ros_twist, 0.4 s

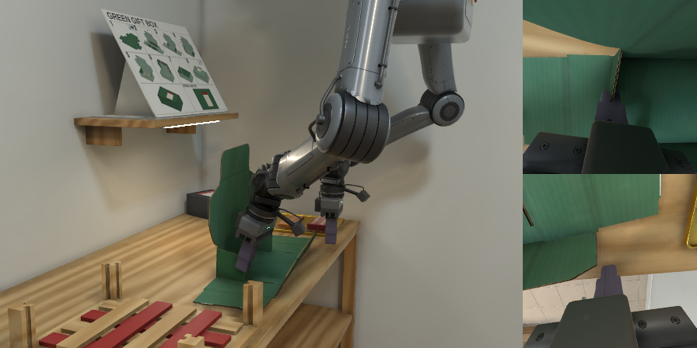R 244 -225 826, 0 1 -100, 14 -99 -1, 0. L 345 125 845, 34 -1 -94, -2 -100 0, 2. Base. Camera -161 1187 1241, 40 -90 -16, -92 -40 1

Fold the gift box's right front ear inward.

right_twist: {linear: {x: 0.127, y: 0.063, z: -0.008}, angular: {x: 0.00, y: 0.00, z: 0.00}}
right_gripper: {position: 0.000}
left_twist: {linear: {x: 0.000, y: 0.000, z: -0.001}, angular: {x: -0.01, y: -0.01, z: 0.00}}
left_gripper: {position: 0.000}
cmd_vel: {linear: {x: 0.000, y: 0.000}, angular: {z: 0.000}}
